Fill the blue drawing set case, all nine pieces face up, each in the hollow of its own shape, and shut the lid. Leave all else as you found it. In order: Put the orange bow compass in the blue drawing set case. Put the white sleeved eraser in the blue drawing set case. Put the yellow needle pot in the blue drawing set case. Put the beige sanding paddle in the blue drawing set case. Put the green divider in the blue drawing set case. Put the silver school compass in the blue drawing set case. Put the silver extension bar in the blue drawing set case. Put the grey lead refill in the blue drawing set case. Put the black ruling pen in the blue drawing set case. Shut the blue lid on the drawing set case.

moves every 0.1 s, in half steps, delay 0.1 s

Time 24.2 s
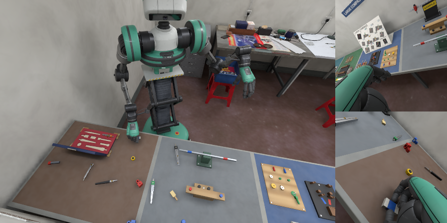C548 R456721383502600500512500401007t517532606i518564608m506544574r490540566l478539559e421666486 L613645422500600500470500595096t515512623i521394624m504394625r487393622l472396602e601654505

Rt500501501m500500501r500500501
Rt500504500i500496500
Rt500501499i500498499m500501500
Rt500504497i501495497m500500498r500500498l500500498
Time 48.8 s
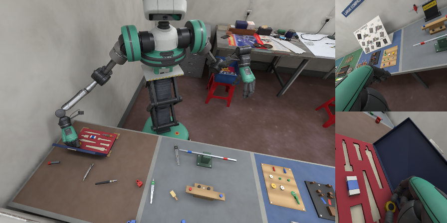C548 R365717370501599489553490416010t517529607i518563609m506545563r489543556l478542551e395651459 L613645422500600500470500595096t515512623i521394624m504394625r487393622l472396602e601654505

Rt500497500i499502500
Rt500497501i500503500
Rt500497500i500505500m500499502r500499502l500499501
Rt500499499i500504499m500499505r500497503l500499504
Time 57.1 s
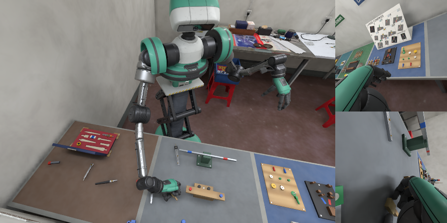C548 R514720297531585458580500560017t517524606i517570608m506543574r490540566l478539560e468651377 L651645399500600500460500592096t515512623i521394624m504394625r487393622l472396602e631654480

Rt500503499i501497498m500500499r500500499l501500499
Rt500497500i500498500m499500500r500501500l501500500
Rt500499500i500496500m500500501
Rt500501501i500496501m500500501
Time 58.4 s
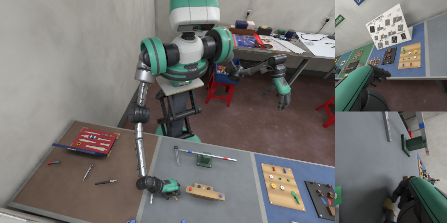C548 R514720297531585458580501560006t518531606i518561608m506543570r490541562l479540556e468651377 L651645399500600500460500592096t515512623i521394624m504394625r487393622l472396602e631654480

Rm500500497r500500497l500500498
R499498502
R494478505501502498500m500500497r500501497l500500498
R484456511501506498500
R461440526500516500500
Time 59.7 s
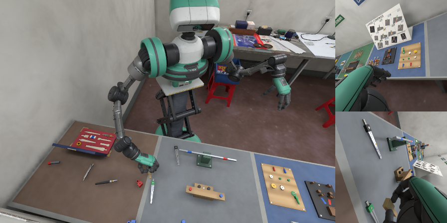C548 R480698321507585448599500514007t518531607i518561608m506545563r490543556l478542551e431653419 L651645398500600500460500592096t515512623i521394624m504394625r487393622l472396602e631654480

R398496573500552500500
R398502573502554501500
R396506572502554501500
R397508571499556502500
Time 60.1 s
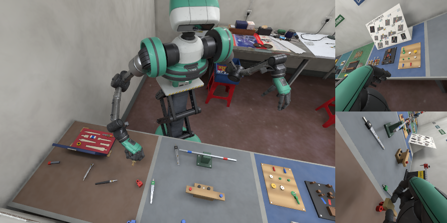C548 R459697336488585449597500477007t518531607i518561608m506545563r490543556l478542551e431650446 L651645399500600500460500592096t515512623i521394624m504394625r487393622l472396602e631654480

R399508572499558502500
R400508570502560501500e562496581
R399508569502560501500e567500565
R398508566502560501500e564504551
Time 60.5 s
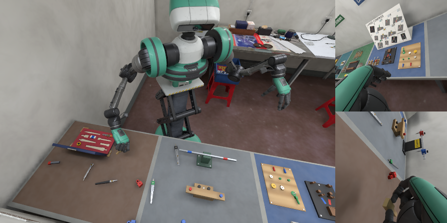C548 R436698351468585458580500439007t518531607i518561608m506545563r490543556l478542551e441648466 L651645399500600500460500592096t515512623i521394624m504394625r487393622l472396602e631654480

R397508565502560501500e560506537
R395508564500560500500e555512524
R394506561500558500500e535506514
R392506557502554501500e515504506
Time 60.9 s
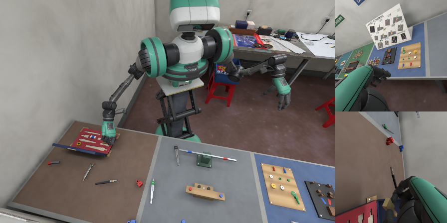C548 R414700366454585476546500411007t518531607i518561608m506545563r490543556l478542551e454649475 L651645399500600500460500592096t515512623i521394624m504394625r487393622l472396602e631654480

R388504553502552501500e510512493
R386506549502550501500e507522480
R388510546502548501500
R394522541502544501500
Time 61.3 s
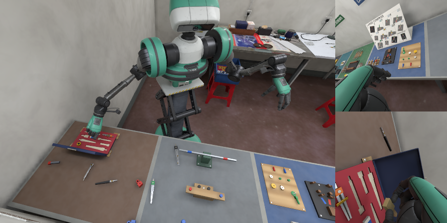C548 R390700378448586496509500400007t518531607i518561608m506545563r490543556l478542551e456651474 L651645399500600500460500592096t515512623i521394624m504394625r487393622l472396602e631654480

R406534535499538502500
R435542524499524502500
R466544512502512501500
R488528503
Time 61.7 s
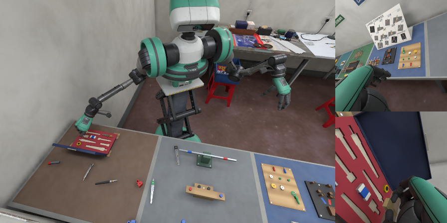C548 R370707386449586509483500402007t518531607i518561608m506545563r490543556l478542551e454655467 L651645399500600500460500592096t515512623i521394624m504394625r487393622l472396602e631654480

hold
R501500498
hold
R501502498
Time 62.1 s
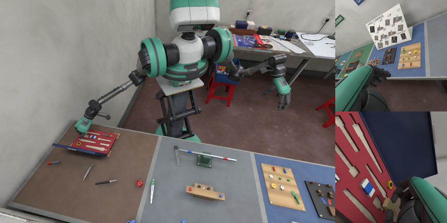C548 R369710387449585511481501402007t518531607i518561608m506545563r490543556l478542551e454656466 L651645399500600500460500592096t515512623i521394624m504394625r487393622l472396602e631654480

R502512494500502500500
R503524490
R503526492500502500500
R502522497
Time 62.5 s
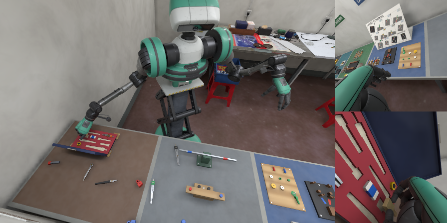C548 R369714386449585511480501402007t518531607i518561608m506545563r490543556l478542551e454658464 L651645399500600500460500592096t515512623i521394624m504394625r487393622l472396602e631654480

R500514500
hold
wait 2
R499498502
R498500503500502500500
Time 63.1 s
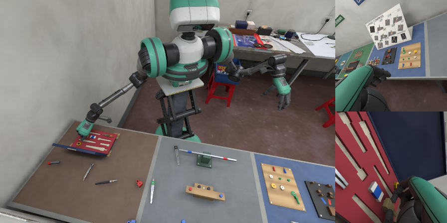C548 R369716385449585511479500402007t518531607i518561608m506545563r490543556l478542551e455658463 L651645399500600500460500592096t515512623i521394624m504394625r487393622l472396602e631654480

R498502503
R499506502
R500506500
hold
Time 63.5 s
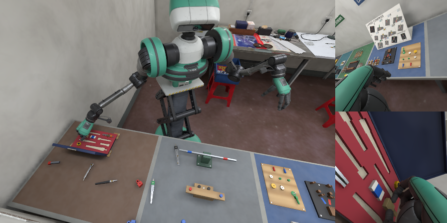C548 R369717386449585512478500402007t518531607i518561608m506545563r490543556l478542551e455659463 L651645399500600500460500592096t515512623i521394624m504394625r487393622l472396602e631654480

R500504500
hold
hold
R501502498500506500500
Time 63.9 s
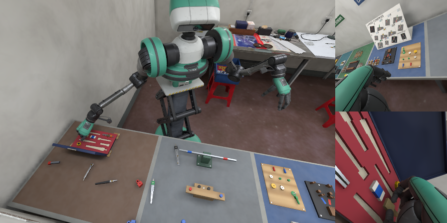C548 R369717386449585512478500402007t518531606i518561608m506545563r490543556l478542551e455659462 L652645399500600500460500592096t515512623i521394624m504394625r487393622l472396602e631654480

R502500497500510500500
R502502497500508500500
hold
hold
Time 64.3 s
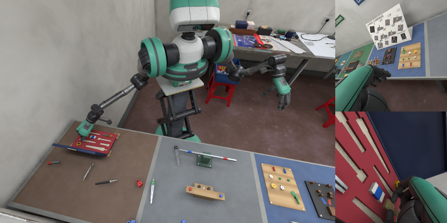C548 R369717386450585514474500404006t517532607i518561608m506545563r490543556l478542551e457661461 L651645399500600500460500592096t515512623i521394624m504394625r487393622l472396602e631654480

hold
hold
hold
R500502497
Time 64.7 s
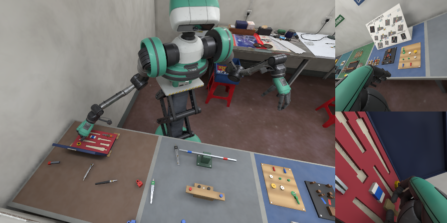C548 R369717386450585514474500404006t517532607i518561608m506545563r490543556l478542551e457661460 L651645399500600500460500592096t515512623i521394624m504394625r487393622l472396602e631654480

R502502497
R503502500
R502502501
R500502503
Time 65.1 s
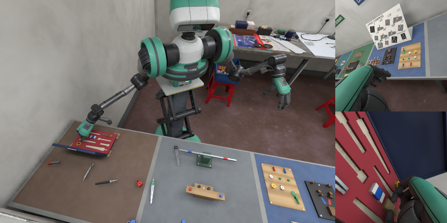C548 R369717386449585514474500404006t517532607i518561608m506545563r490543556l478542551e457661460 L651645399500600500460500592096t515512623i521394624m504394625r487393622l472396602e631654480

R499502502
R498500499
hold
R501500498
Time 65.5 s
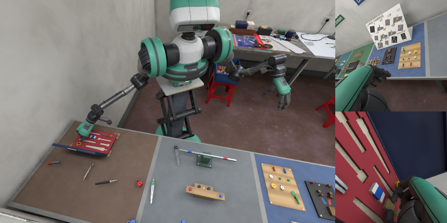C548 R369717386450585514474500404006t517532607i518561608m506545563r490543556l478542551e457661460 L652645399500600500460500592096t515512623i521394624m504394625r487393622l472396602e631654480

hold
hold
Rt501507497i501493497
Rt500502499i500497499
Rt500499500i500501500
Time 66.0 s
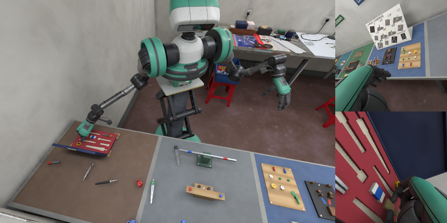C548 R369717386450585514474500404006t517532607i518561608m506545563r490543556l478542551e457661460 L651645399500600500460500592096t515512623i521394624m504394625r487393622l472396602e631654480

Rt500498500
Rt500497500i500502500
Rt500497500i499503500
Rt500497500i499505500m500499502r500499502l500499501
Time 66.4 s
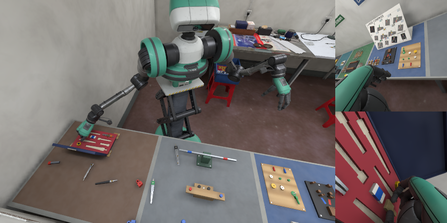C548 R369717385450585514474500404009t517530607i518562608m506545563r490543556l478542551e457661460 L651645399500600500460500592096t515512623i521394624m504394625r487393622l472396602e631654480

Rm500499506r500499504l500498504
Rm500498507l501497504
Rt501500500m500499507r500499506l501499505
R500500500m500500506
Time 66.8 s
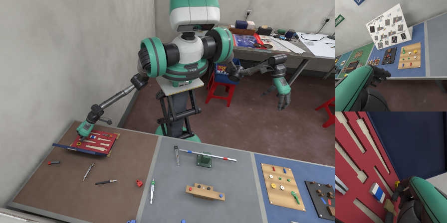C548 R369717385450585514474500404013t517527607i517567608m506544568r490542559l478540554e457661460 L651645399500600500460500592096t515512623i521394624m504394625r487393622l472396602e631654480

Rr500499505l500500503
Rr500500502
Rm500500501r500500502l500500502
hold
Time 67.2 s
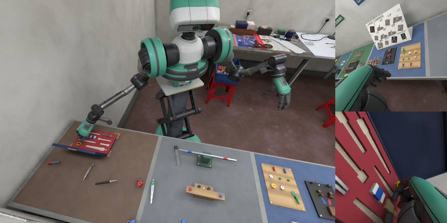C548 R369717385450585514474500404013t517527607i517567608m506544574r490541565l478539558e457661460 L651645399500600500460500592096t515512623i521394624m504394625r487393622l472396602e631654480

R501496498l501500501
R508476496498500496500
R520454493497500488500
R543436482494500478500
R567426470490502467500i500499500e500496507
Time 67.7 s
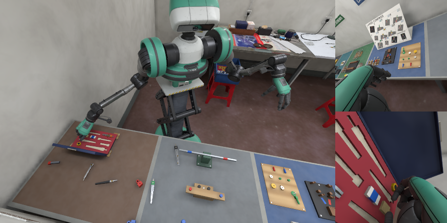C548 R371712385453587513474500404013t517527607i517567608m506543574r490541566l479539559e457660462 L651645398500600500460500592096t515512623i521394624m504394625r487393622l472396602e631654480

R584426461488506463500
R594430455489508464500
R600438450492512471500
R604446448494518478500
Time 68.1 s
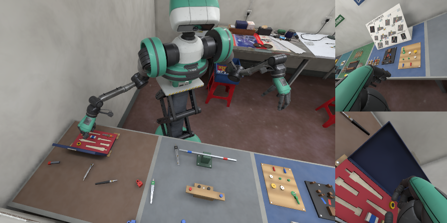C548 R389697377475597507470499404013t517527607i517567608m506543574r490541566l479539559e458660462 L651645399500600500460500592096t515512623i521394624m504394625r487393622l472396602e631654480

R607454440497528488500e522520471
R606464432500536497500e502514471
R605478423502542504500e471510458
R601492418505548504500e445508434
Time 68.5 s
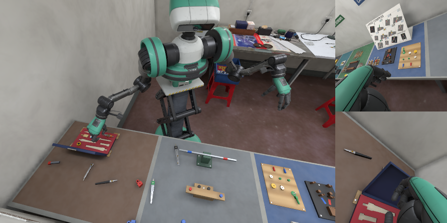C548 R412688365485599508452500412013t517527607i517566608m506543574r490541566l479539559e462664457 L652645399500600500460500592096t515512623i521394624m504394625r487393622l472396602e631654480

R596504415505552504500e457516398
R591514411503554502500e503528370
R591520408502554501500e543530360
R591522408500554500500e562520364
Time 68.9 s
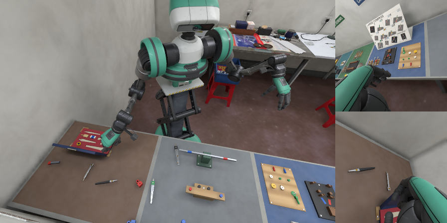C548 R433688347487598516423500436013t517527607i517566608m506543574r490541566l479539559e456668437 L651645399500600500460500592096t515512623i521394624m504394625r487393622l472396602e631654480

R593524412496550499500e569508377
R593526415494546498500e567496390
R595528419490542497500e571486405
R597530423485538496500e577480420
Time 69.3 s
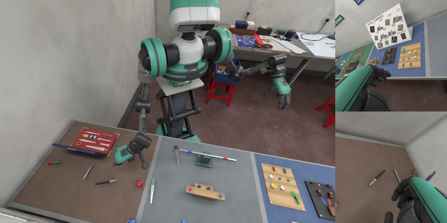C548 R453694329494598518405500469013t517527607i517566608m506543574r490541566l479539559e470670410 L652645398500600500460500592096t515512623i521394624m504394625r487393622l472396602e631655480

R603534429482532497500
R602538437481526496500
R596546445480522497500
R585554453481518498500
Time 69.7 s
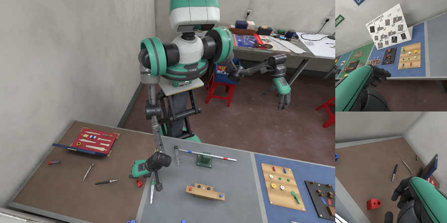C548 R475701313499600507400499494013t517527607i517566608m506543574r490541566l479539559e486665395 L651645398500600500460500592096t515512623i521394624m504394625r487393622l472396602e631654480

R557556470486510499500
R530550487493504500500
R510532497
R500510500498500499500
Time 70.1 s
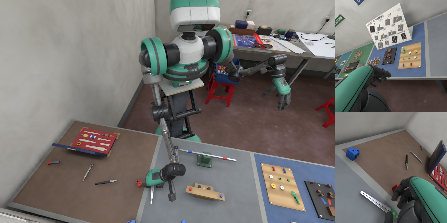C548 R488713306499600498400499503013t517527607i517566608m506543574r490541566l479539559e495661390 L652645398500600500460500592096t515512623i521394624m504394625r487393622l472396602e631654480

hold
hold
R490518500500502500500
R482534501501504498500
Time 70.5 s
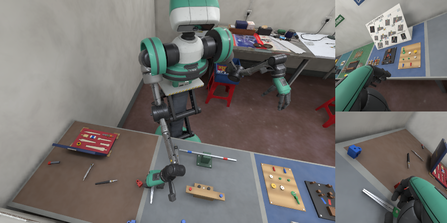C548 R488714305499600497400499503013t517527607i517566608m506543574r490541566l479539559e495661390 L651645399500600500460500592096t515512623i521394624m504394625r487393622l472396602e631654480

R484540501
R493536500498502499500
R499522502
R502506501500500500500
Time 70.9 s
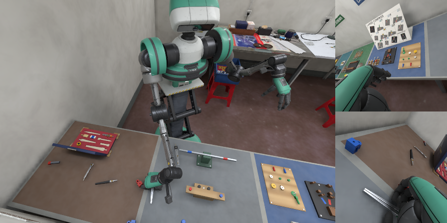C548 R485722305500600497400500505013t517527607i517566608m506543574r490541566l479539559e494660389 L651645398500600500460500592096t515512623i521394624m504394625r487393622l472396602e631654480

hold
hold
R503498502i500501501
R503492502t500502500i500498501
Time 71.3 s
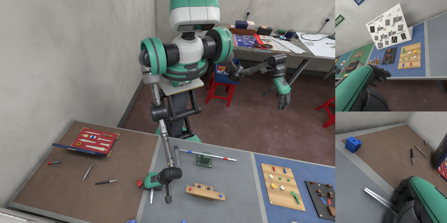C548 R485722305500600497400500505012t517527606i517566607m506543574r490541566l479539559e494660388 L651645399500600500460500592096t515512623i521394624m504394625r487393622l472396602e631654480

Rt500505500i501495500
R502496501
Ri501494500
Rt500502500i500495500
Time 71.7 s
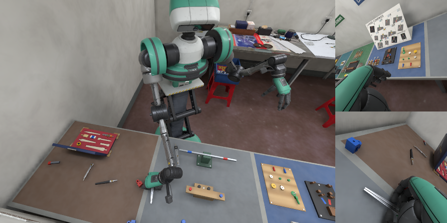C548 R486721306500600497400500505007t518531606i518563608m506543574r490541566l479539559e494660389 L651645399500600500460500592096t515512623i521394624m504394625r487393622l472396602e631654480

Ri500495500
Rt500502500i500495500
Rt500500499i500498499
Rt501505497i501495496m500500498r500500498l500500499
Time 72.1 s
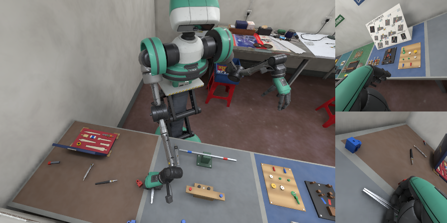C548 R486721306500600497400500505003t517533607i518558608m506543574r490541566l479539559e494660389 L651645399500600500460500592096t515512623i521394624m504394625r487393622l472396602e631654480

Rt501510494i502491493m500500497r500500497l500500497
Rt501512494i502490493m500500497
Rt501512494i503488493m500500497r500500497l501500497
Ri503487493m500500497r500500497l501501498
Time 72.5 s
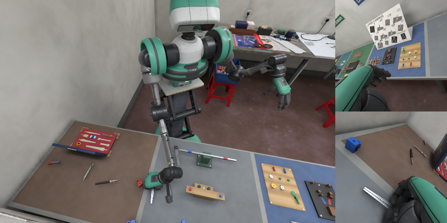C548 R486721306500600497400500505002t518533606i518558608m506543571r490540563l479539557e494660389 L651645399500600500460500592096t515512623i521394624m504394625r487393622l472396602e631654480

Rm500500497l501501498
Rm500500497r500500497l500500498
R497496500
R492476504500498500500t501512493m500500497r500501497l500500498
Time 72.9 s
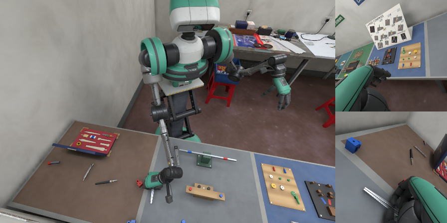C548 R486721306500600497400500505002t518533607i518557608m507544568r490540560l479540554e494660389 L651645399500600500460500592096t515512623i521394624m504394625r487393622l472396602e631654480

R483454512500494500500
R459438532500484500500
R432434551500476500500m500501498r500501498l500501499
R413440567500470500500e425540587
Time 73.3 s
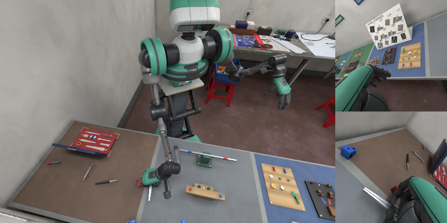C548 R482712309500600497400500499002t518533607i518557608m507544565r490541558l479540552e491664395 L652645398500600500460500592096t515512623i521394624m504394625r487393622l472396602e631654480

R404450575500468500500e416532592
R403458580500470500500m500501499r499501499l500501499e399518595
R405464584502474501500e397504595
R408466586502476501500e413494600
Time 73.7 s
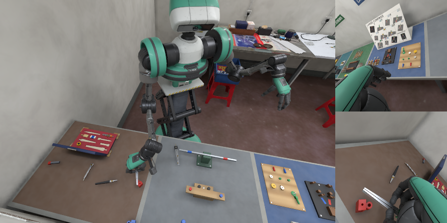C548 R462701324501600497403501477002t518533607i518557608m507545563r490542556l478541551e473671415 L651645399500600500460500592096t515512623i521394624m504394625r487393622l472396602e631654480

R409468589500480500500e435486604
R406472589499482502500e439474609
R404476588499480502500e429456612
R399484582502472501500e435442614
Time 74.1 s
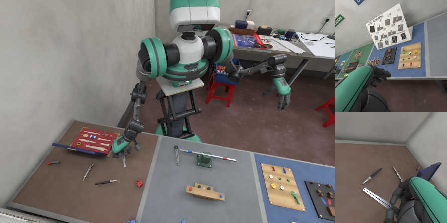C548 R442694343501600497408500461003t518533607i519557608m507545563r490543556l478542551e457668437 L651645399500600500460500592096t515512623i521394624m504394625r487393622l472396602e631654480

R392492574503464500500e452436611
R385500567500456500500e462428601
R383506560500448500500
R380512553500446500500e463428562
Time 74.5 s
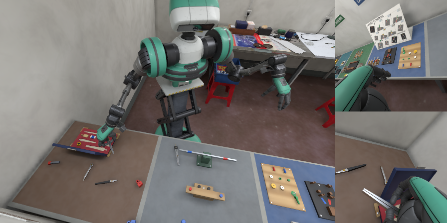C548 R420692359502600498421500438003t518533607i519557608m507545563r490543556l478542551e445655460 L651645399500600500460500592096t515512623i521394624m504394625r487393622l472396602e631654480

R378520549500448500500e472448534
R378530546499454502500e488484506
R381540546497460500500e492506484
R393552543498466499500e480504473
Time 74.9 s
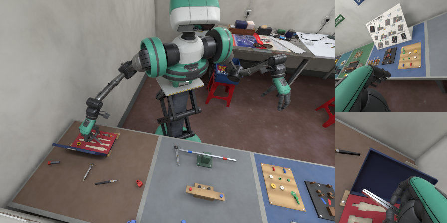C548 R394696369502600499450500413003t518533607i519557608m507545563r490543556l478542551e439644468 L651645399500600500460500592096t515512623i521394624m504394625r487393622l472396602e631654480

R410560537500474500500
R439558524500484503500
R468550513
R489530504
